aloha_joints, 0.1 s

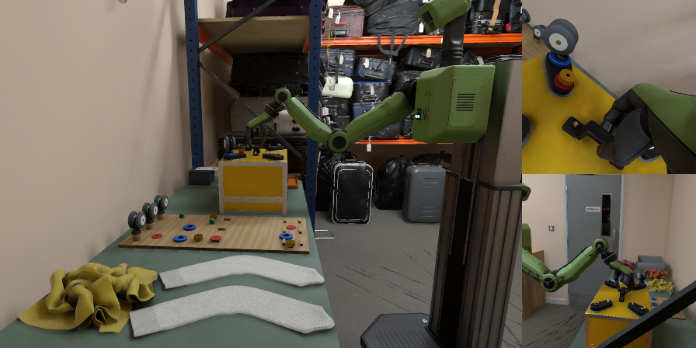R joints 53 6 81 -97 0, 686 -223 237, 0 -7 -100, 100 -8 0, 17, tips 15 30 124, 24 62 125, 6 62 126, -10 43 56. Torso joints 712. Base. Camera 715 1088 391, -4 -98 -20, -100 4 0
[0.925, 0.112, 1.416, -1.695, -0.008, 0.18, 0.015, 0.030, 0.124, 0.024, 0.062, 0.125, 0.006, 0.062, 0.126, -0.010, 0.043, 0.056, 0.712, 0.000, 0.000, 0.000]

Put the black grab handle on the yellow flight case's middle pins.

[0.925, 0.113, 1.415, -1.695, -0.009, 0.21, 0.015, 0.028, 0.124, 0.024, 0.064, 0.125, 0.007, 0.064, 0.126, -0.010, 0.043, 0.056, 0.712, 0.000, 0.000, -0.001]
